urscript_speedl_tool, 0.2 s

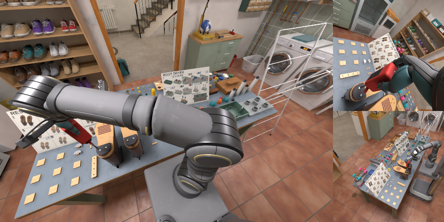R -321 330 200, 0 100 -1, -84 0 55, 36, tips 14 14 105, 17 63 105, 3 63 106. Base. Head -22 50. Camera 742, 0 76 64, 100 0 0

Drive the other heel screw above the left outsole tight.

speedl(in_tool([0.000, 0.003, 0.001, 0.00, 0.00, 0.00]), a=5)
rq_move(188)
set_thumb([0.000, 0.000, 0.000])
set_index([0.000, 0.000, 0.000])
set_middle([0.000, 0.000, 0.000])
set_base([0.000, 0.000, 0.00])
set_head([0.00, 0.00])
